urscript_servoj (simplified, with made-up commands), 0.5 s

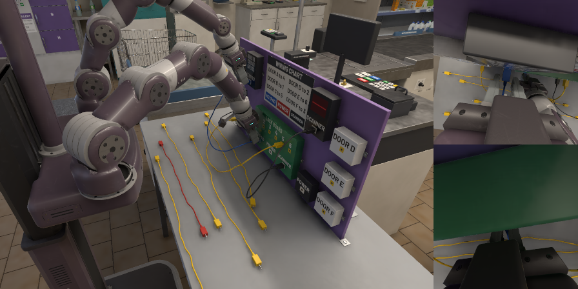R joints -31 64 3 67 -26 28 52, 590 75 947, 39 -1 -92, -1 -100 1, 16. L joints -1 24 12 86 -1 32 0, 584 185 1154, 43 0 -90, -1 -100 -1, 27. Torso joints 797. Base. Camera 108 -747 1537, 31 78 -55, 93 -37 0
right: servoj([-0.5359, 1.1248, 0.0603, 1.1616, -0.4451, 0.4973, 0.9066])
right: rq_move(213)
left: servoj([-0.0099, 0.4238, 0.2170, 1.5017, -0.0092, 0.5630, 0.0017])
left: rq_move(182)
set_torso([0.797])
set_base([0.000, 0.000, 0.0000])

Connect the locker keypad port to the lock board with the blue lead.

right: servoj([-0.5443, 1.0868, 0.0978, 1.1972, -0.5488, 0.4403, 1.0152])
right: rq_move(255)
left: servoj([-0.0096, 0.4280, 0.2149, 1.4962, -0.0087, 0.5672, 0.0012])
set_base([0.001, 0.000, -0.0004])
